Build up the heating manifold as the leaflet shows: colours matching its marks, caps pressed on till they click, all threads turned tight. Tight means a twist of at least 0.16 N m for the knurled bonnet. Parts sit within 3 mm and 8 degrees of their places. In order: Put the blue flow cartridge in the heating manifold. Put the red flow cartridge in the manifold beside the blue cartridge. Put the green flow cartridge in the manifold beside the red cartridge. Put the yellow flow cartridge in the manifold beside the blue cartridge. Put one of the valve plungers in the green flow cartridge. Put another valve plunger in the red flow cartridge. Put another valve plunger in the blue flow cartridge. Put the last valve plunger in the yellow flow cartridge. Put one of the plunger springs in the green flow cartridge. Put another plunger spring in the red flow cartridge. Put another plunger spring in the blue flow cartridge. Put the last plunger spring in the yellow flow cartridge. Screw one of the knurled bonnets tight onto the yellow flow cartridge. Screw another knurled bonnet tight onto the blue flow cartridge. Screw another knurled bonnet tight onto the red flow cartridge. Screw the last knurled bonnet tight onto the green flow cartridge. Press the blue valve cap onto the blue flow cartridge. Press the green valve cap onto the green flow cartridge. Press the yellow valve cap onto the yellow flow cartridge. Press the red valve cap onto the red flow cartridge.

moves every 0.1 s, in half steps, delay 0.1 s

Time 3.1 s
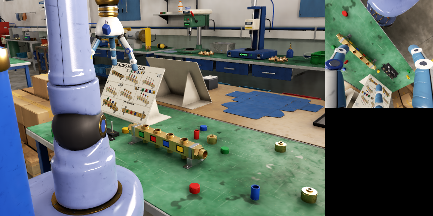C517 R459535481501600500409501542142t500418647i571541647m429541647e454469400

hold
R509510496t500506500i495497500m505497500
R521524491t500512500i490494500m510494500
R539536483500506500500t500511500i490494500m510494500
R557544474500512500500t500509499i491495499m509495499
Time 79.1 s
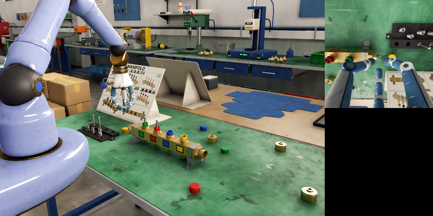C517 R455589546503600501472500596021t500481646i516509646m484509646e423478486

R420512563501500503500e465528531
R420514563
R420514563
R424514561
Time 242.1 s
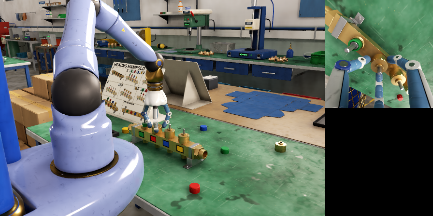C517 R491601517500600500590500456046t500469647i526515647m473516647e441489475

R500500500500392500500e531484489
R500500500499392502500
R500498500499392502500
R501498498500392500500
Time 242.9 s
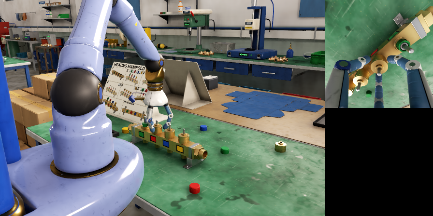C517 R491601517500600500537500593046t500469647i527516647m473516646e456482470

R500500500500392500500
R500498500499392502500
R500498500499394502500
R498500499502392501500e529496488
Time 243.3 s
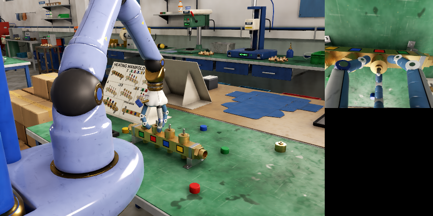C517 R492601517500600500457500590046t500469647i527516647m473516646e464481467

R498500499502392501500
R498500499500392500500
R500500500500392500500
R500500500500392500500
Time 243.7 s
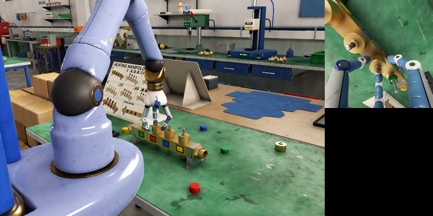C517 R491601517500600500405500530046t500469647i527516647m473516646e471480465

R500498500499400502500
R500498500499436502500
R501500498
hold
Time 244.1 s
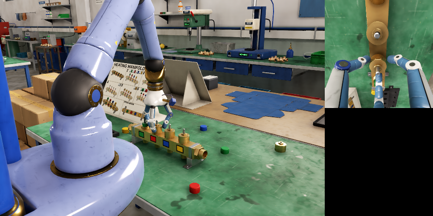C517 R492601517500600499404500472046t500469647i527516647m473516646e477480463

hold
Rt500503500i497498500m502499500
Rt500505500i495497500m504498500
Rt500505500
Rt500499500i495497500m504498500
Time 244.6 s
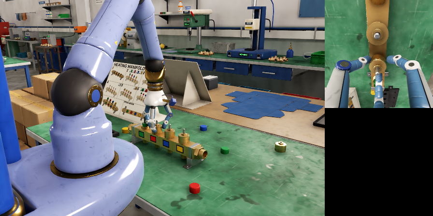C517 R492601517500600499404500472042t500471647i525514647m475515646e477480462

Rt500499500i495497500m504498500
Ri495497500m501499500
Rt500505499i496498498m503498499
Rt500510497i490495495m510494496
Rt500513495i486492492m514492493
hold
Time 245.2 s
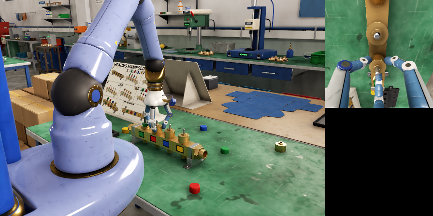C517 R492601517500600499404500472035t500473647i520511647m478513646e477480462

R500498500502506501500m513492494
R500498500500532500500t500511496e484496505
R500498500500564500500
R500498500500586500500t500509497i489494495m510493495
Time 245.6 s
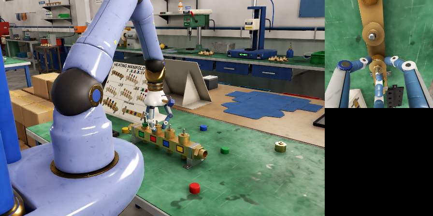C517 R491601517499600500401499489034t500473646i520511646m479513646e476480463

R500498500500598500500t500510496i487494494m512492494
R500498500498604499500t500511496i486492493m514491493
R500498500498604499500t500513495i485491492m516490492
R501498498500604500500
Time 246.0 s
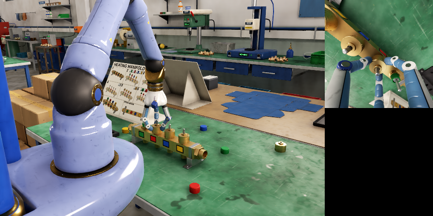C517 R491601517499600500419499559034t500474646i519512646m478513646e470480465

R502498496500604500500e461504513
R502498496498604499500i484491492
R501498498498604499500
R502498496500602500500
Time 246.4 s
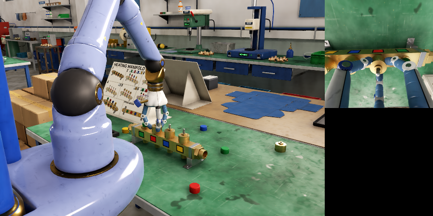C517 R491601517500600500485500599034t500475646i520512646m479514646e462481468

R502498496500604500500
R502498496498604499500
R500498496498604499500
R500498496500602500500
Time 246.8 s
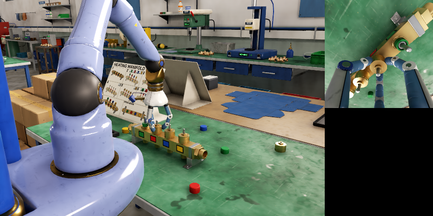C517 R491601518500600501559500581034t500475646i520512646m479515646e456483470

R500498496500602500500
R500498496498604499500e461516513
R500498496498604499500
R498498495500604500500t500511496i483492492m514488493
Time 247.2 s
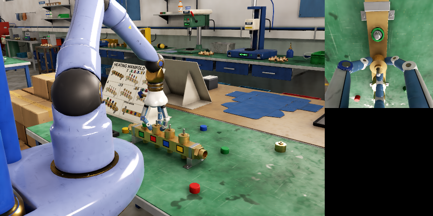C517 R492602517500600500599500516034t500475646i520512646m479515646e449485473

R498498495500602500500
R497498496500604500500e464522512
R497498496500604500500
R497498496500604500500
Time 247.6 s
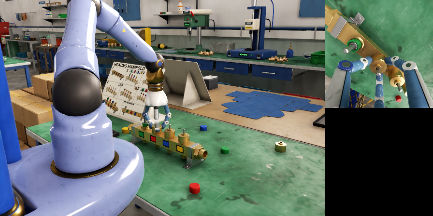C517 R492602517500600500581500442034t500474646i520512646m479514646e442489475

R496498498500600500500
R498498499500576500500
R498498499499552502500i482492491e483516507
R498498499499542502500
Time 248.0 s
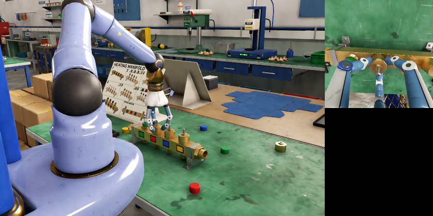C517 R492602517500600500530500405034t500474646i520512646m479514646e437493477

R497498501500540500500
R497498501500538500500
R497498501500538500500
R497498501500540500500
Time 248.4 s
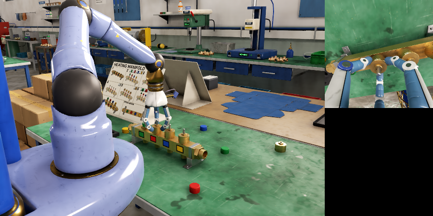C517 R492602517500600500500500400034t500474646i521512646m480515646e434496478

R500498500500538500500i482494492m512487493
R500498500500528500500
R500498500500520500500i479495491m511485493
R500498500500514500500
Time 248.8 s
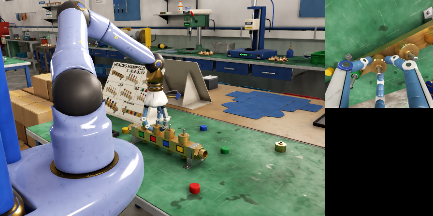C517 R492602517500600500477500403034t500474646i522510646m481516646e432498479

R500498500500514500500
R500500500500498500500i479498491m510483492
hold
hold
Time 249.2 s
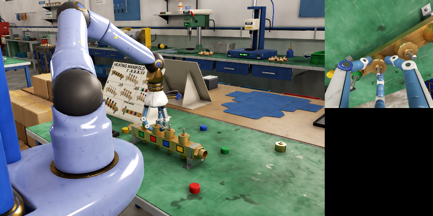C517 R492602517500600500474500404033t500474646i520510646m480516646e432498479

hold
Ri480498492m511482492
Rt500508497i487497495m509488495
R497498501t500502499i496499499m502496499
R497496501t500499500i501500500m499500500
R500496500t500499500i501501500m499500500
R500496500t500498500i500501499m498501500
R500494500t500498500i501501499m498501500
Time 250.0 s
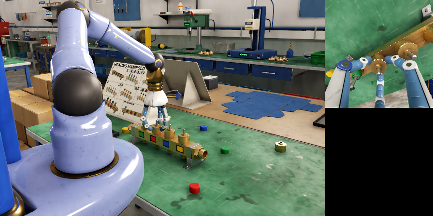C517 R492601517500600500474500404037t500473646i523511647m479517646e432498479

R498494499500490500500t500494500i506504500m494502500
R499494497500450500500i508506500m494501500
R501494498500410500500t500496500i506504500m495500500
R500490500500394500500m497499500e523472487
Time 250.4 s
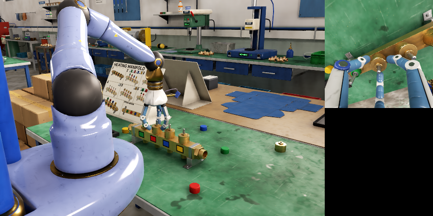C517 R491600517500600500489500401048t500467646i527515646m474519646e433496478

R500486500498392499500m498499500
R500486500498392499500
R500486500500392500500
R500486500499392502500
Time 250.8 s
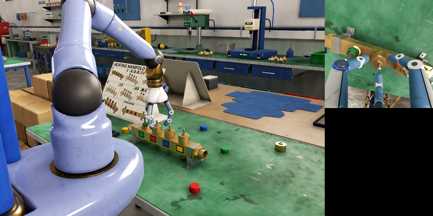C517 R492598517501600500565499424053t500466646i530517646m471517646e439489475

R500486500499390502500e527476483
R500486500500392500500
R501486498500392500500
R501484498500392500500
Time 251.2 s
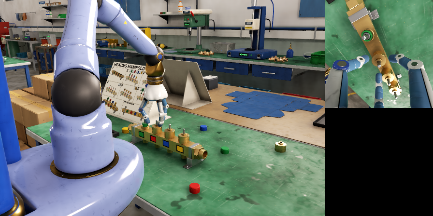C517 R491595517501600500600500496053t500466646i530517646m471517646e445483471

R500484500499394502500
R500486500497394501500
R500486500500392500500
R500486500500390500500e525486484
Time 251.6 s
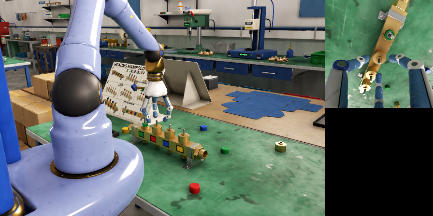C517 R492592517500600500572500570053t500466646i530517646m471517646e452479466

R500486500500392500500e522488485
R498486499499392502500
R498486499499402502500
R500486500500442500500
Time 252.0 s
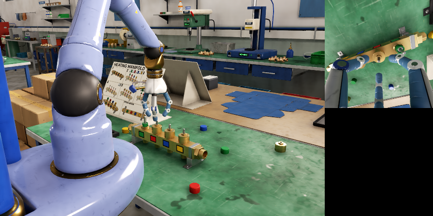C517 R492589517500600501498499600053t500466646i530517646m471517646e458475462

R500488500500480500500
R500490500
hold
R500498500
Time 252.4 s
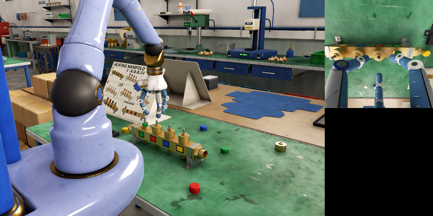C517 R492586517500600500471500596053t500466646i530517646m471517646e460474460

hold
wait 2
B502500500
B509498500
B518496500
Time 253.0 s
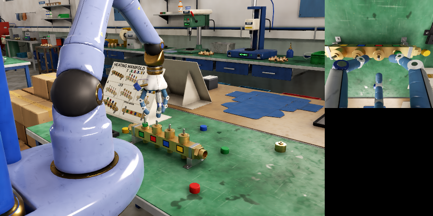C517 R492586517500600500472500596053t500466646i530517646m471517646e460474461

B526495500
B532494500
B537493501
B539493500
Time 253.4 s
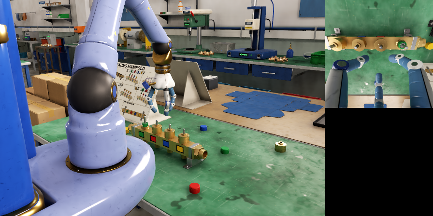C517 R500586523500600500472500596053t500466646i530517646m471517646e469474467

B539493500
B537493500
B533493500
B528494500
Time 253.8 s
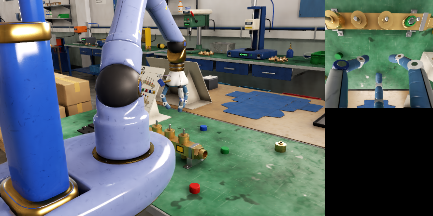C517 R514586533500600500472500596053t500466646i530517646m471517646e483474477

B520496500
B511498500
hold
hold
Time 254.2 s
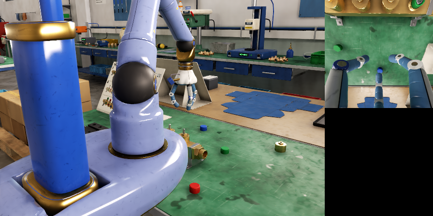C517 R522586538500600500472500596053t500466646i530517646m471517646e490474482

hold
hold
R520504493
R540508485
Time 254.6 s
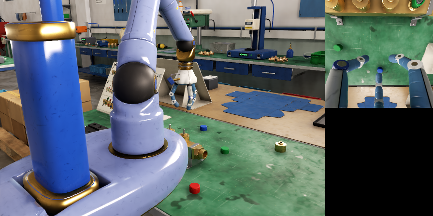C517 R522586538500600500472500596053t500466646i530517646m471517646e490474482

R560512478
R576516473
R590518469
R596520466
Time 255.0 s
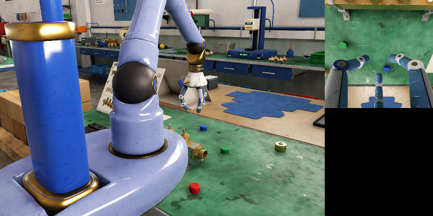C517 R534588534500600500472500596053t500466646i530517646m471517646e497475482

R600522463
R600522463
R600522463
R599520465e555532500
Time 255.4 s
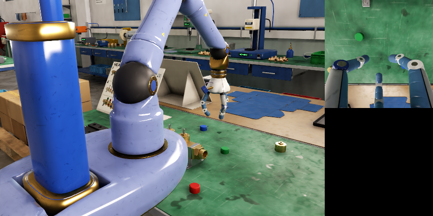C517 R555593526499600500472500596053t500466646i530517646m471517646e510480482

R599522465e555536500
R599522465
R600522463
R600522463
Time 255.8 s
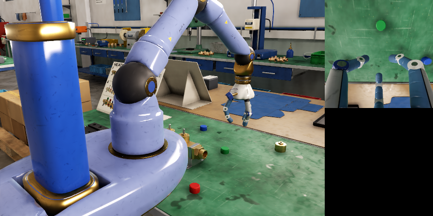C517 R577598519499600500472500596053t500466646i530517646m471517646e523488482

R599520465
R596520466
R586522467
R571524475
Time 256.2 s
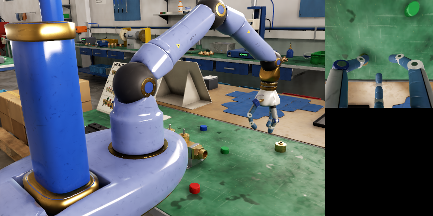C517 R599603511499600500472500596053t500466646i530517646m471517646e537499478

R547524485
R528522490
R512514495
R504508500
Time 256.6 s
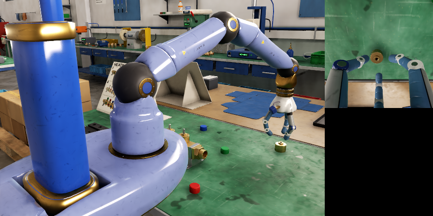C517 R610608506499600500472500596053t500466646i530517646m471517646e544509476

R500504500
hold
hold
hold
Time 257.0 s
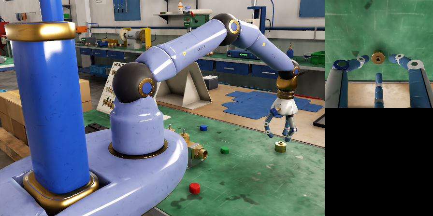C517 R611609506500600500472500596053t500466646i530517646m471517646e545510476

R500508500t500505500i496498500m504498500
R501520498
R503530499t500505500i496498500m504498500
R501534498t500505500i496498500m504497500
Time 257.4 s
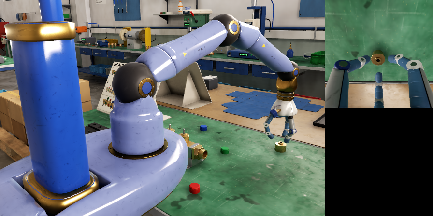C517 R611611506500600500472500596047t500470646i528516646m473516646e545511476

R501532498t500505500i496498500
R501524498t500505500i496498500m504498500
R500514500t500499500i496498500m504498500
Rt500501500i500501500m500500501
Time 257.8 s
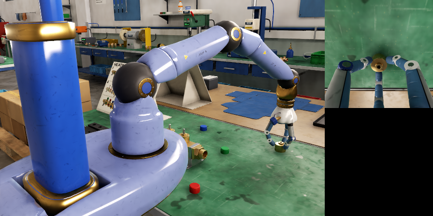C517 R611618506500600500472500596037t500474647i524513646m477513646e547515476

R500504500t500506498i494497498m505497498
Rt500511496i490494496m511494495
Rt500509497m510494496
R499498502t500509496i490494495m510493495
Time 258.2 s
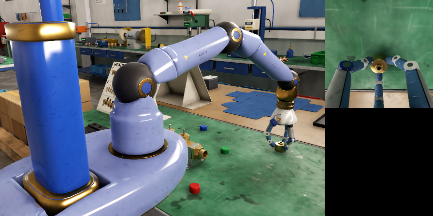C517 R611619506500600500472500596035t500475646i522513646m478513646e547516476

R497490501t500509497i490494496
R493478501
R477466504e477462508
R459460508
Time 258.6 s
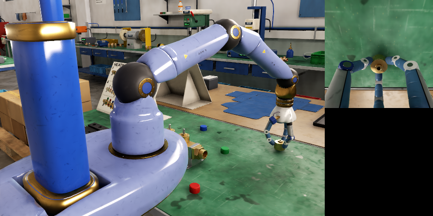C517 R610616506500600500472500596034t500475646i522513646m478512646e546513476

R436460513t500510496i489493495m511494495
R418464512t500511496i488492495m513493495
R407470516t500512495i486491494m514492494
R402474517t500513495i485491493m515491493
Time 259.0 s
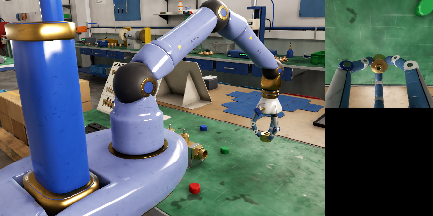C517 R595608509501600501472500596034t500476646i522512646m478513646e537500479

R399474518
R397474517
R399476518
R399476518
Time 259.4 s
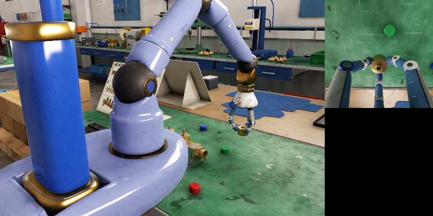C517 R573603513501600501472499596034t500476646i522512646m478513646e524487480

R399476518e432462504
R399474518
R398474520
R400476516
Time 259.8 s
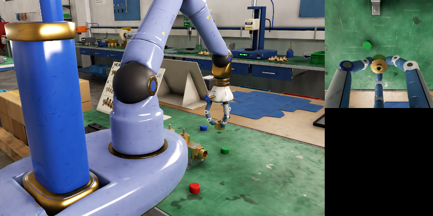C517 R551598517501600501472499596034t500476646i522512646m478513646e509478480

R399476518
R398476520
R401476519
R402476517
